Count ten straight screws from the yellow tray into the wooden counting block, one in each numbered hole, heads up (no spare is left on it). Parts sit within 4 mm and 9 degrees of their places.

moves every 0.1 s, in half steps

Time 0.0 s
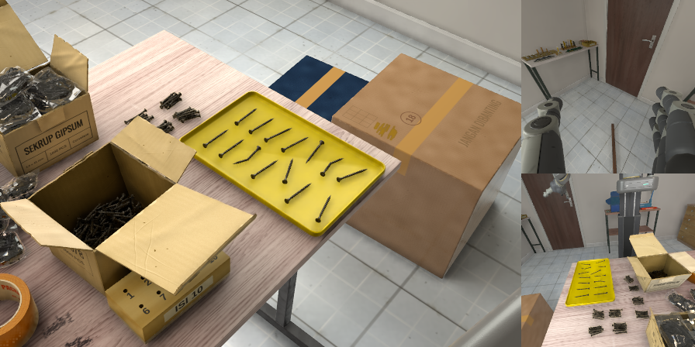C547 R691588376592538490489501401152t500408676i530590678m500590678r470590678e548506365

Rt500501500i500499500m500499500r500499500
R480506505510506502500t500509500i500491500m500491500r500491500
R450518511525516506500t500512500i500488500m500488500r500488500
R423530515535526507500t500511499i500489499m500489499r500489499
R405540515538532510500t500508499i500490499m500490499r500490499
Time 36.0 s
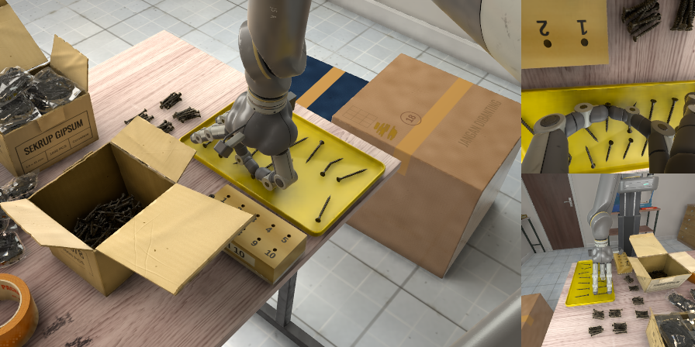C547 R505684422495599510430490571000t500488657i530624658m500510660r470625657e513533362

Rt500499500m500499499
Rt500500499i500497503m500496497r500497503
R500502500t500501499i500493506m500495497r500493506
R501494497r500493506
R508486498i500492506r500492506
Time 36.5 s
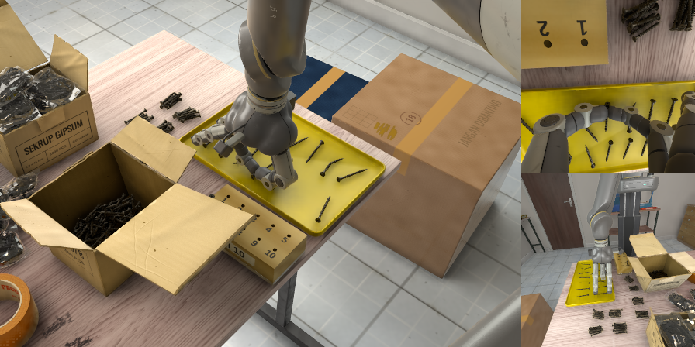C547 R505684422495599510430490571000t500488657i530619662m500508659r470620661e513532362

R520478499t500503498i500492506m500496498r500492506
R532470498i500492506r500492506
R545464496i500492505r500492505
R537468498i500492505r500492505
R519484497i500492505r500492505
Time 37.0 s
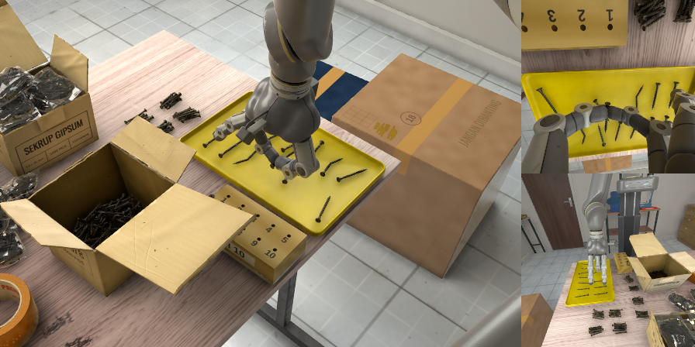C547 R513676422495599510430489571000t500488657i530608670m500508659r470608669e519523363

Ri500492505r500492505
Ri500492504r500492505
hold
R505492496499502507500
R511476486496508520500i500496502r500498501e570462519
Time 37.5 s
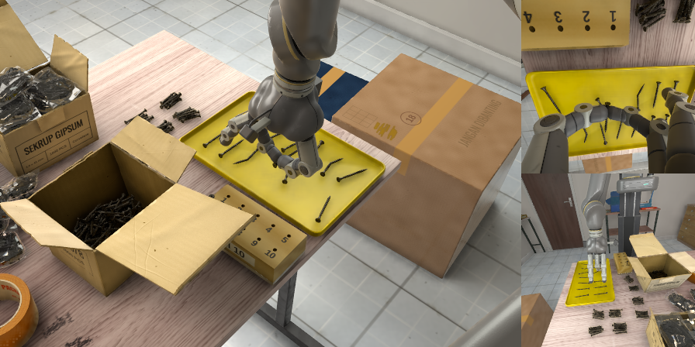C547 R514675421493599509431489571000t500488657i530598675m500508659r470599675e522522364

R514466480496512529500
R506468477493514532500
R495472476492514533500
R488476475490514534500
R488476475490514534500
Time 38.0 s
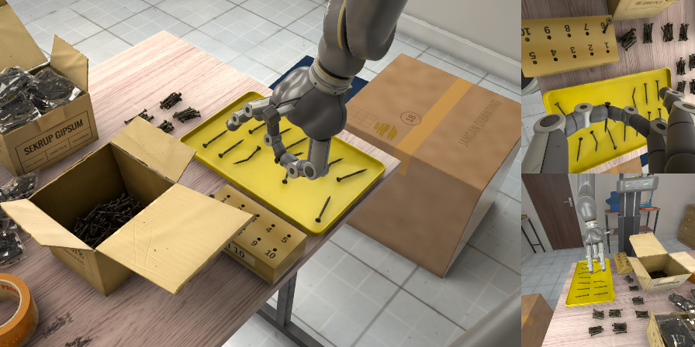C547 R513667415467594506446475580000t500488657i530595677m500508659r470598676e552513369

R488478475488512535500
R487480473488512535500
R485482474487512533500
R483482475485512534500
R482484473484510535500
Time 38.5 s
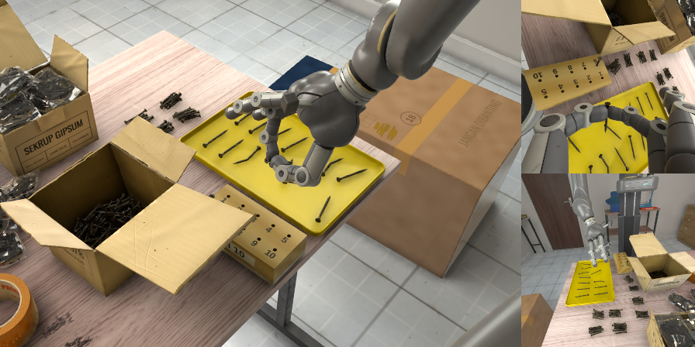C547 R509661407440580502464471589000t500488657i530595677m500508659r470598676e578518370

R483484475484510535500
R483484475483510533500
R483486475483508533500
R483488475483508533500
R483490475482508531500
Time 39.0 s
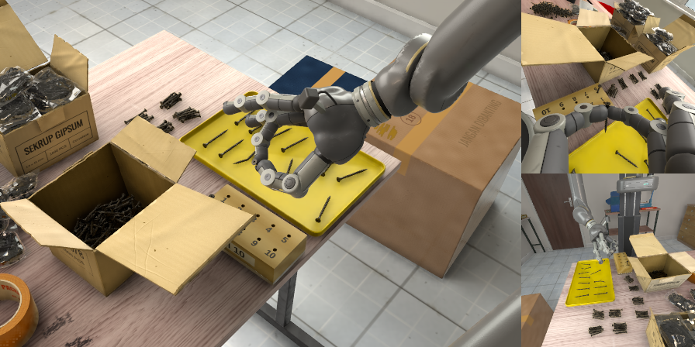C547 R504656400419558498481477595000t500488657i530595677m500508659r470598676e594529370

R481492474482506531500
R479494475482504531500e522558500
R479494475480504532500
R476500474479504530500
R474506475481502529500t500504498m500497499r500499500
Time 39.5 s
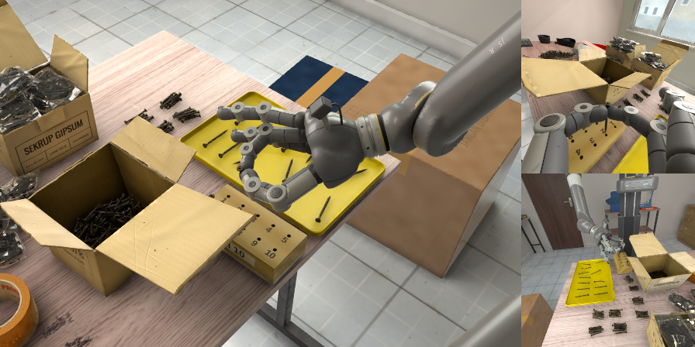C547 R497654393405531494490491599000t500488657i530595677m500508659r470598676e601546369

R473514477484500526500
R477522485490500516500
R483520493495500507500r500498501
R492510497
hold
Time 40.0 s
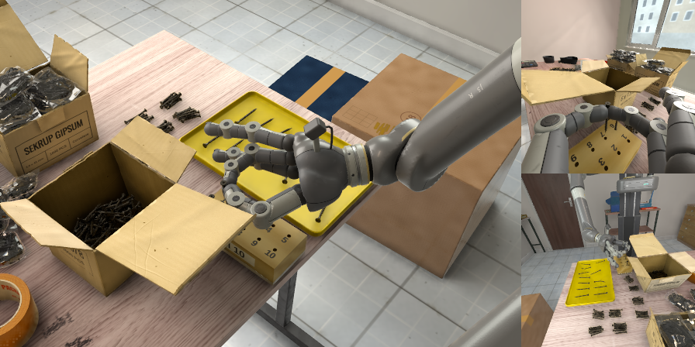C547 R492658390402518491491498600000t500488657i530595677m500508660r470595676e599559369

R502500499500502500500
hold
R500500500
R500508500
R500522500
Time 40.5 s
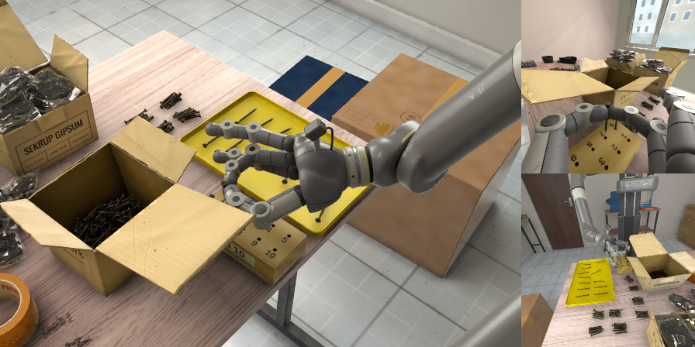C547 R492658390402518492492498600000t500488657i530595677m500508660r470595677e600560369

R500526500
R500520500
R503518501499500498500
R509520500500500491500
R510524502502500486500
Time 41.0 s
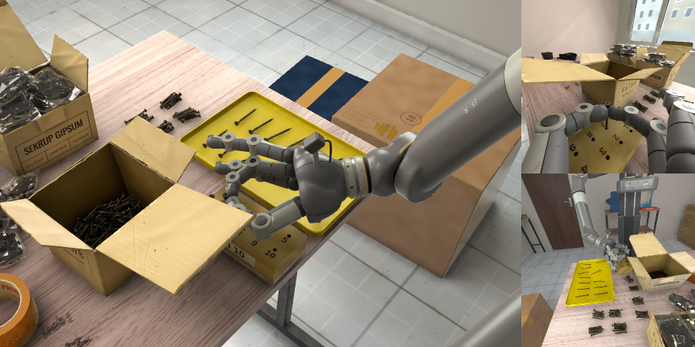C547 R493665390402520492491499600000t500488658i530595677m500508660r470595677e598563369

R505526502501500484500
R500524500500500487500
R499518498502500490500
R499510498501500493500
hold
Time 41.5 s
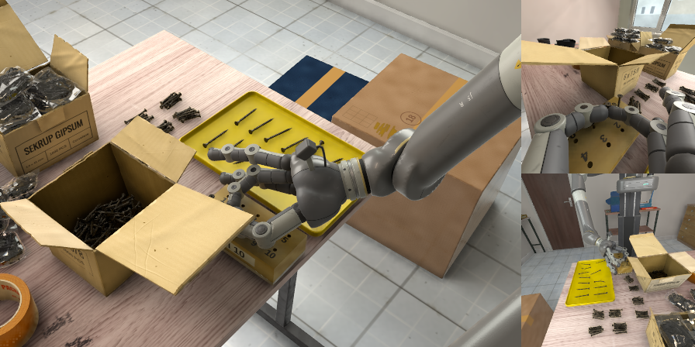C547 R494671390405531492491499600000t500488657i530595677m500509661r470595677e596561370

hold
hold
Rt500502499m500497499
Rt500499500m500499500
Rt500498500m500502500
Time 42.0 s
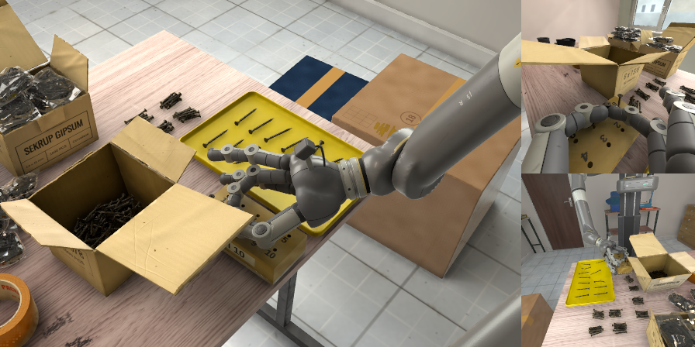C547 R493671390405531492491499600000t500488657i530595677m500509661r470595677e596561370

Rt500497500i500512493m500505500r500512493
Rt500497500i500517491r500517491
Ri500521487r500517490
Ri500516489m500501499r500516489
Ri500514490r500513490
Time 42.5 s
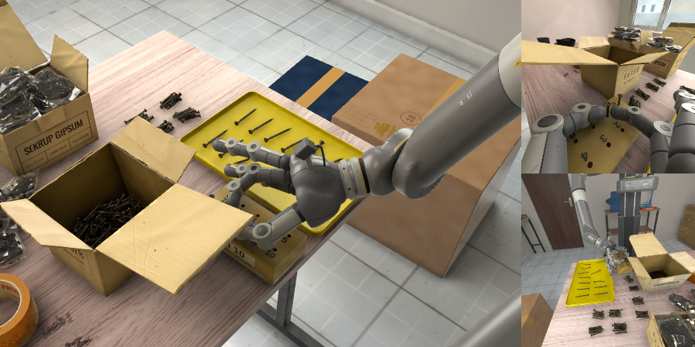C547 R493671390405531492491499600005t500485658i530614665m500513661r470612667e596561370

Rr500512491
Ri500506495
R503498501
R505496502r500501499
R512488505504500494500i500501499
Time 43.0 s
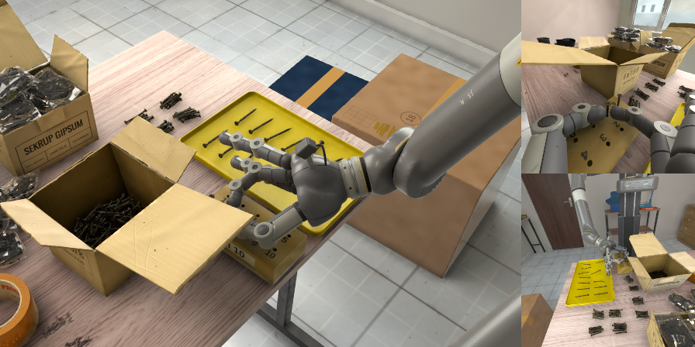C547 R494670390405531492491499600005t500485657i530624658m500513660r470624657e596560370

R520476514510500484500
R521474525514498478500
R518480536517496472500
R514488542518496469500
R516492546518496469500
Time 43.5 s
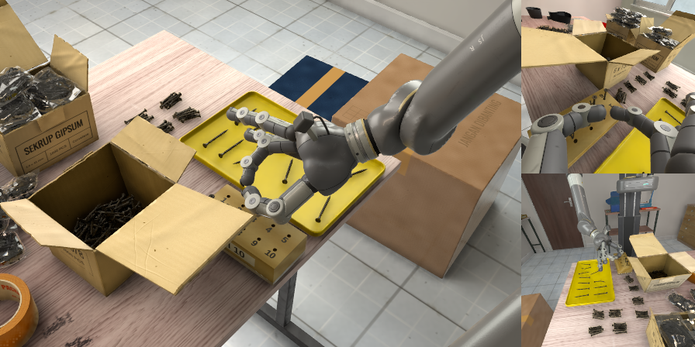C547 R499665398415552496488488599005t500485657i530624657m500513660r470624657e593542372

R518498547518494469500
R520502550518494469500
R518504551518492469500
R519504553517492467500
R521506552515492468500
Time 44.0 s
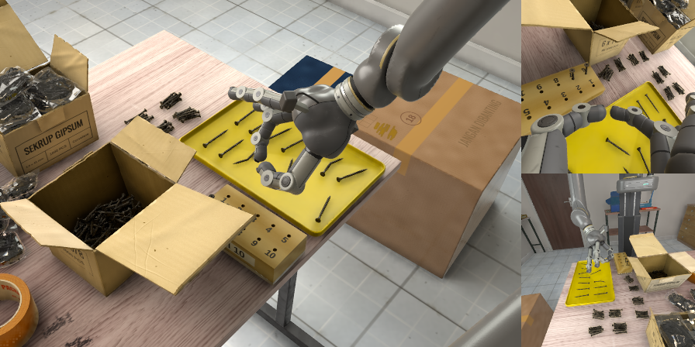C547 R505666412433575502476477594005t500485657i530624657m500513660r470624657e579528373

R523508551515490468500
R522508549515490466500
R522508549515490466500
R522508545513488467500
R522508545510488466500
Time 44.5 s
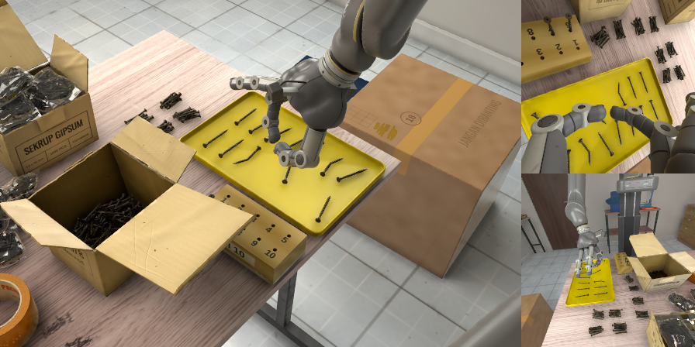C547 R512669426458591507459475588005t500485657i530624657m500513660r470624657e556521373

R521508543510490466500
R518510538509490464500
R519512535509488464500
R517512534509488464500
R516520528507490468500
